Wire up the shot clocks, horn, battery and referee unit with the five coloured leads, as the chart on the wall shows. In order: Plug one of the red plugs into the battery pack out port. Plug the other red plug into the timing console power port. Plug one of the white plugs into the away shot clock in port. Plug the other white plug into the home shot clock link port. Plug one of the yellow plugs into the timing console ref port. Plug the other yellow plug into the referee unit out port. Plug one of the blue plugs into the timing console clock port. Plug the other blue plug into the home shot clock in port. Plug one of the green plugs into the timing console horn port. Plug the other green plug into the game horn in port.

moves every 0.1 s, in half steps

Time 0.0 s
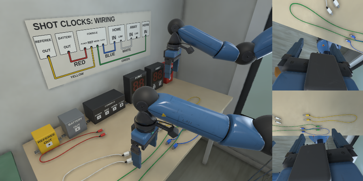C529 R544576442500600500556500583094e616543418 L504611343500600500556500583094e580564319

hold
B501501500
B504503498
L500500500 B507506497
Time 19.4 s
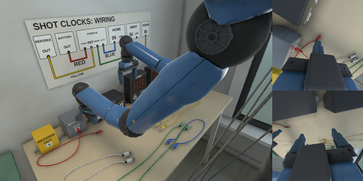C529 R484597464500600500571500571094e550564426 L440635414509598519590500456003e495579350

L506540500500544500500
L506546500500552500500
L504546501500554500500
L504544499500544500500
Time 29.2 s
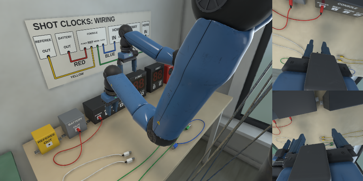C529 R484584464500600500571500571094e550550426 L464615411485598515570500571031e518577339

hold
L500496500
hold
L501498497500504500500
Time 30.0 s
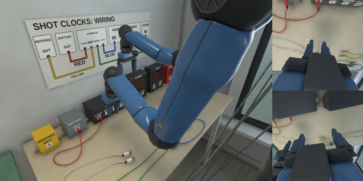C529 R484584464500600500571500571094e550551426 L467616408489598515582500558031e519578336

L533512458495558497500
L534512455493560498500
L536514455493560498500
L534516457493560498500
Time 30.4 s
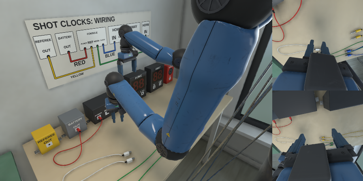C529 R484584464500600500571500571094e550551426 L474619398497599514599500515028e524580329

L534520457494560500500
L534524455494560500500
L533526453492560501500
L531530454492562502500
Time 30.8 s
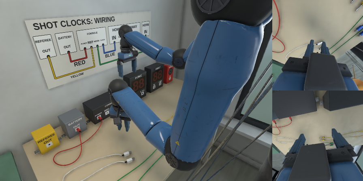C529 R484584464500600500571500571094e550551426 L482624388503600509595500469028e529581322

L531532454495562504500
L532534456495560504500
L532538456495560504500
L532538456495560504500
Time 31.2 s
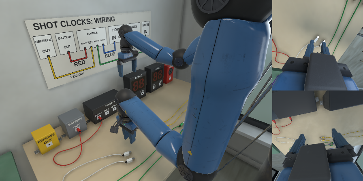C529 R484584464500600500571500571094e550551426 L489632378503600503570500429028e536582313

L529536459497556505500
L524530465497548505500
L517520475497534503500
L510512486499520503500
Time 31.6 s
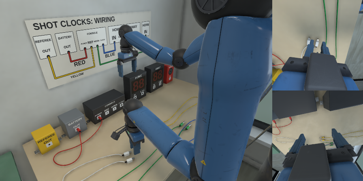C529 R484584464500600500571500571094e550551426 L494638370500600500540500408028e541581306

hold
hold
hold
hold
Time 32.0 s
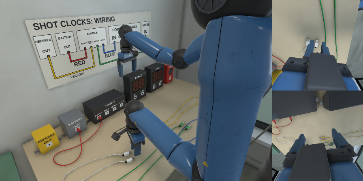C529 R484584464500600500571500571094e550551426 L495639370499600500537500407028e542580305

L497514499500498500500
L497530499500496500500
L497542499500496500500
L496546499500496500500
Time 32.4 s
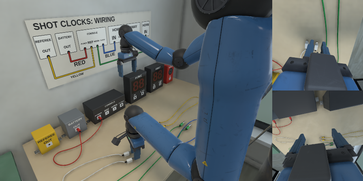C529 R484584464500600500571500571094e550551426 L494647370500600500539500408028e542581306

L497540499
L500528500
L500512500
hold
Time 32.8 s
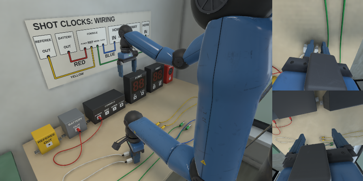C529 R484584464500600500571500571094e550551426 L494652370500600500540500408028e541581306

hold
L502500499500500500472
hold
hold
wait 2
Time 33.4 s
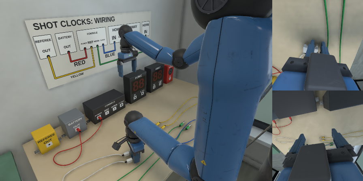C529 R484584464500600500571500571094e550551426 L494652370500600500540500408017e541581306

hold
hold
hold
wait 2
R500500500500500500460 L497486499
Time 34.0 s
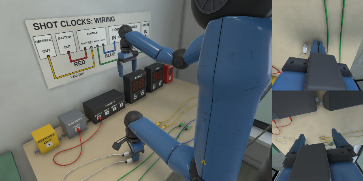C529 R484584464500600500571500571094e550551426 L494651370500600500540500408007e541581306

R500500500500500500460 L492472501499498498500
R502500499500500500460 L484456516495486497500
R502500499500500500460 L478446537490472495500
R500500500500500500460 L476450561486458490500
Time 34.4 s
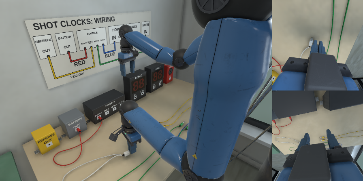C529 R484584463500600500571500571054e550551426 L490641375503600495554494416007e537581312

R498500501500500500471 L475460580483448487500
L476464588482444485500
L478466587484444482500
L484468585487444481500
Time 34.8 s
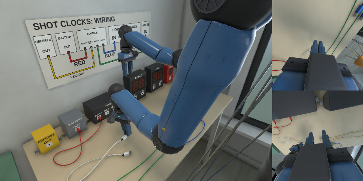C529 R484584464500600500571500571031e550551426 L485634394520597487582476448007e521579334

R502498499 L487472582489442480500
L489480577493442479500
R501500497 L494486573495444478500
R504512492498500507500 L500494571497444478500
